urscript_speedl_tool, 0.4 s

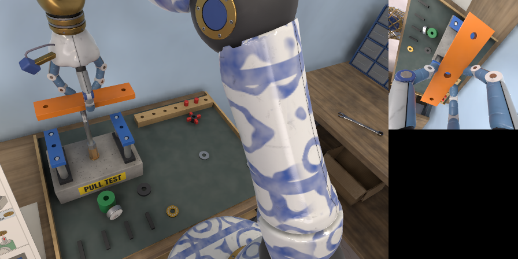R -192 394 451, 1 100 -1, -47 2 88, 48, tips 0 -39 147, 24 15 145, -24 15 145. Base. Camera 1453, 8 73 68, 99 -11 0

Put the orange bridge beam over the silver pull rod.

speedl(in_tool([0.020, 0.005, 0.014, 0.00, 0.00, 0.00]), a=5)
rq_move(197)
set_thumb([0.000, 0.000, 0.000])
set_index([0.000, 0.000, 0.000])
set_middle([0.000, 0.000, 0.000])
set_base([0.000, 0.000, 0.000])
